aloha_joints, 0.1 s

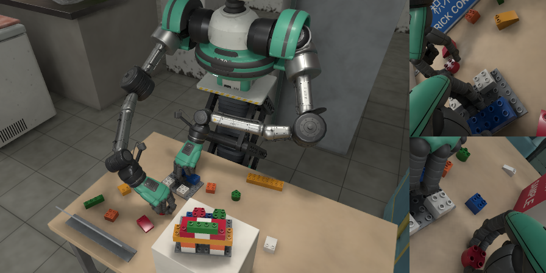R joints 63 11 -63 47 90 -71 -80, 544 -7 19, 0 0 -100, -20 98 0, 27, tips 15 27 124, 24 68 125, 6 69 125, -10 41 65, -21 39 59. L joints 52 30 -82 115 21 -82 74, 385 -8 36, -12 1 -99, -98 16 12, 27, tips 15 -26 124, 23 -68 125, 6 -67 126, -10 -43 56, -22 -41 51. Torso joints 254. Base. Camera 1020 410 812, -68 -37 -63, -47 88 0
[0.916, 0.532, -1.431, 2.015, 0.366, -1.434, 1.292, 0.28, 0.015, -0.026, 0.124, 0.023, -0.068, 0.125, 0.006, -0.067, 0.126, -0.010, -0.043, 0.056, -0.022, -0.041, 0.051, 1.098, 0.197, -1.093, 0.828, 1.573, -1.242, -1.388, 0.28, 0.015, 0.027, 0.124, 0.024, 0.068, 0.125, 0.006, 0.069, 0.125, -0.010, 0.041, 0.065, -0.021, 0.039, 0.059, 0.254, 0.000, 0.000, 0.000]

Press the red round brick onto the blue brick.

[0.916, 0.529, -1.432, 2.012, 0.364, -1.441, 1.295, 0.25, 0.015, -0.026, 0.124, 0.023, -0.068, 0.125, 0.006, -0.067, 0.126, -0.010, -0.042, 0.056, -0.021, -0.041, 0.051, 1.098, 0.196, -1.093, 0.828, 1.573, -1.242, -1.388, 0.12, 0.016, 0.035, 0.123, 0.023, 0.064, 0.124, 0.006, 0.065, 0.124, -0.010, 0.041, 0.063, -0.021, 0.039, 0.056, 0.254, 0.000, 0.000, 0.000]
